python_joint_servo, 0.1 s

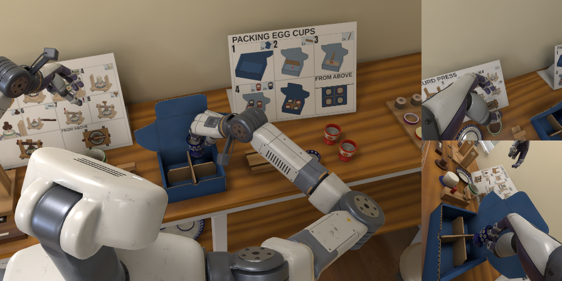R joints 49 47 -50 101 71 -49 -26, 607 -150 147, 34 9 -94, 44 87 24, 0, tips 14 40 123, 21 53 125, 7 54 125, -10 43 56, -22 42 51. L joints 69 42 -46 96 60 -76 63, 657 169 314, 9 -49 -87, -98 -18 0, 50, tips 15 -14 125, 24 -79 126, 6 -79 125, -10 -40 66, -22 -40 60. Torso joints 681. Base. Camera -213 -158 1065, 67 -1 -74, -6 -100 -3
right.servo_j([0.857, 0.819, -0.874, 1.766, 1.244, -0.857, -0.458])
right.gripper.move(0.000)
right.move_thumb(0.014, 0.040, 0.123)
right.move_index(0.021, 0.053, 0.125)
right.move_middle(0.007, 0.054, 0.125)
right.move_ring(-0.010, 0.043, 0.056)
right.move_little(-0.022, 0.042, 0.051)
left.servo_j([1.205, 0.726, -0.808, 1.674, 1.046, -1.334, 1.091])
left.gripper.move(0.050)
left.move_thumb(0.015, -0.014, 0.125)
left.move_index(0.024, -0.079, 0.126)
left.move_middle(0.006, -0.079, 0.125)
left.move_ring(-0.010, -0.040, 0.066)
left.move_little(-0.022, -0.040, 0.060)
torso.move(0.681)
base.move(0.000, 0.000, 0.000)

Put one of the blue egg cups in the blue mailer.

right.servo_j([0.891, 0.715, -0.908, 1.713, 1.319, -0.884, -0.590])
right.gripper.move(0.001)
right.move_thumb(0.018, 0.063, 0.113)
right.move_index(0.020, 0.040, 0.119)
right.move_middle(0.005, 0.042, 0.118)
right.move_ring(-0.010, 0.044, 0.055)
right.move_little(-0.021, 0.041, 0.052)
left.servo_j([1.205, 0.727, -0.808, 1.676, 1.045, -1.333, 1.093])
left.move_thumb(0.015, -0.014, 0.124)
left.move_index(0.024, -0.078, 0.125)
left.move_ring(-0.010, -0.040, 0.067)
left.move_little(-0.021, -0.039, 0.060)
